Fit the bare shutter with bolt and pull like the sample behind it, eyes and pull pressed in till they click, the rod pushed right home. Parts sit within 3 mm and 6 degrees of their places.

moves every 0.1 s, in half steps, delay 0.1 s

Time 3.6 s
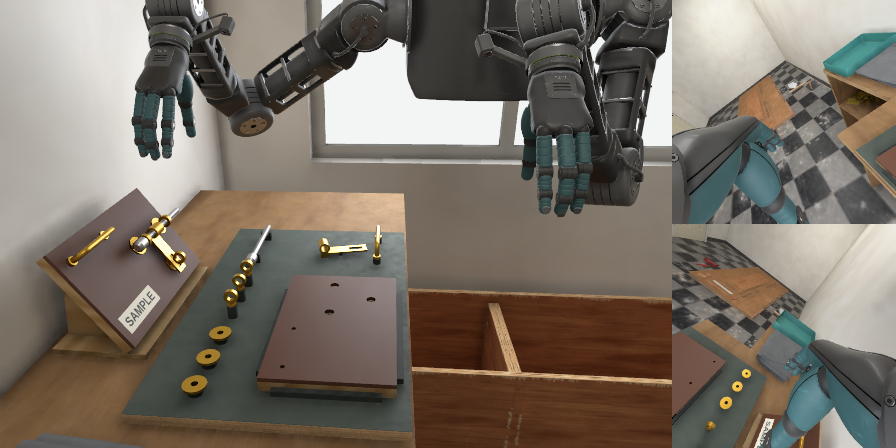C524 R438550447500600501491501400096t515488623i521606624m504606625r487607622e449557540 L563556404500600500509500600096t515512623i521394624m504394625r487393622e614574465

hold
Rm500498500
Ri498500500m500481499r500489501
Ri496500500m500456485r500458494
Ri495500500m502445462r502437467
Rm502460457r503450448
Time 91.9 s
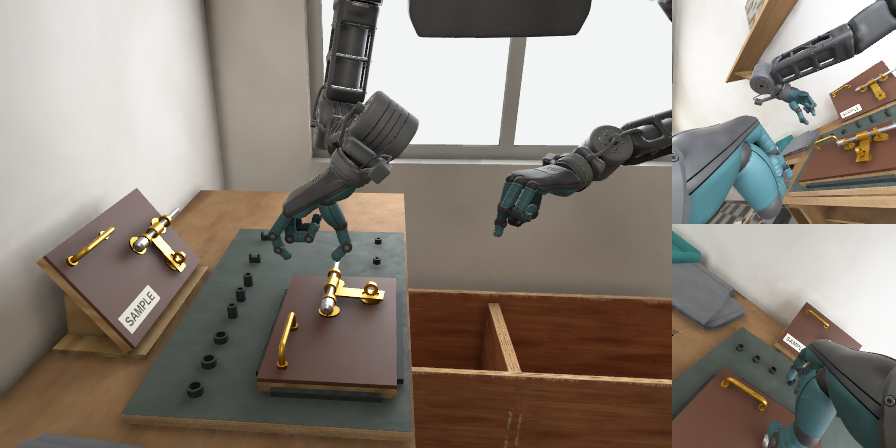C524 R490590424500600502400500508039t515510616i515584616m506543574r490541566e499561509 L565587441450582471571558540000t521456581i518452624m506456574r490460567e689542493

done
